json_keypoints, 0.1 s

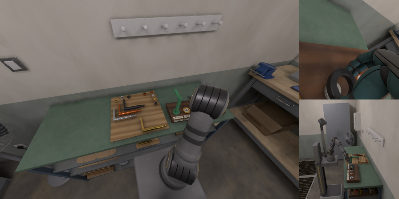R 392 -350 88, 0 0 -100, 56 -83 0, 49, tips 13 7 105, 19 69 105, 3 68 105. Base. Camera 16 137 688, 65 -18 -73, -26 -97 0
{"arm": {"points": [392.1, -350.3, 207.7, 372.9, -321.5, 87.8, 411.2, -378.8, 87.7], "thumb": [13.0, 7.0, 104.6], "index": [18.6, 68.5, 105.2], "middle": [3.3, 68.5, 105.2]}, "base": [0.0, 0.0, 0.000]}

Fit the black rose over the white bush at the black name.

{"arm": {"points": [389.9, -351.8, 198.3, 374.6, -329.1, 78.3, 404.8, -374.4, 78.3], "thumb": [14.0, 28.7, 101.6], "index": [17.7, 55.6, 103.2], "middle": [3.9, 59.3, 103.2]}, "base": [0.0, -0.1, 0.000]}
